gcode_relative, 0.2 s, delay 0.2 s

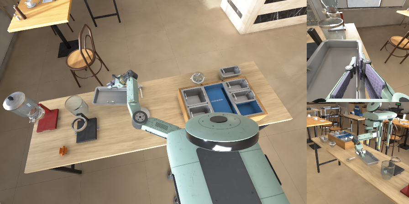R 799 523 164, 19 82 -53, 97 -22 0, 5. Base. Camera -6 236 1194, 49 -3 -87, -18 -98 -7

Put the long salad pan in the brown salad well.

G91 G1 X-8.3 Y1.1 Z11.3 A-0.3 B-0.2 C-7.9 S0.0
